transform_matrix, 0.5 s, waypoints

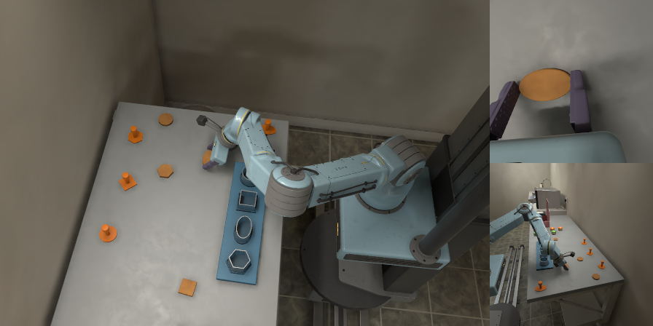R 599 -78 20, 53 -6 -84, -7 -100 2, 61. Base. Camera 498 733 1276, -1 -52 -85, -99 -8 6
matrix: 0.843 -0.074 0.533 0.599 -0.052 -0.997 -0.056 -0.078 0.535 0.019 -0.844 0.020; gripper: 0.061
base: 0.000 0.000 0.000

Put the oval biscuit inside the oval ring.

matrix: 0.843 -0.074 0.533 0.583 -0.052 -0.997 -0.056 -0.050 0.535 0.019 -0.845 0.057; gripper: 0.055
